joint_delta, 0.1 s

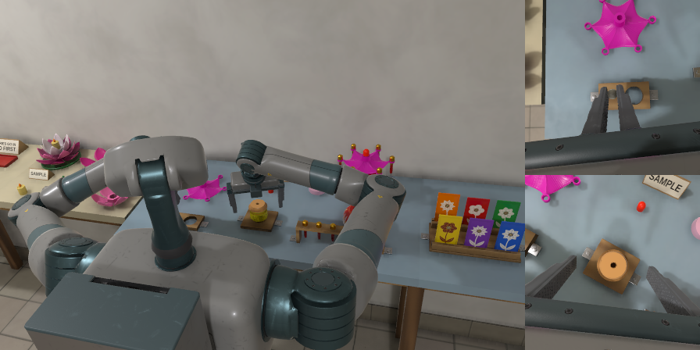R joints 79 15 -76 107 -120 95 67, 620 48 71, 37 13 -92, 34 -94 0, 128. L joints 63 55 -51 126 -117 102 63, 587 312 88, 40 3 -91, 8 -100 0, 16. Torso joints 574. Base. Camera -435 -322 928, 79 26 -56, 26 -96 -8

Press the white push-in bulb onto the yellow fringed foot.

R531516529539545540523500 L606443437486551517527484 T499 B500500500
